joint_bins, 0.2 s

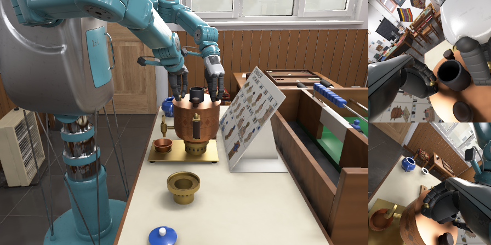R joints 105 41 -125 117 74 -20 12, 414 -78 225, 3 7 -100, 34 94 8, 11, tips 16 35 124, 24 61 125, 6 60 125. L joints 92 8 -107 70 101 -32 -13, 534 -79 223, 3 -6 -100, -35 93 -7, 11, tips 15 -33 124, 24 -59 126, 7 -59 126. Torso joints 344. Base. Camera 471 -1015 529, -4 92 -40, 100 4 -1

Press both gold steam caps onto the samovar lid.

128 128 128 128 128 128 128 0 128 128 128 128 127 129 128 127 128 128 128 128 128 128 128 128 0 128 125 126 128 129 127 127 129 127 128 128 128 128
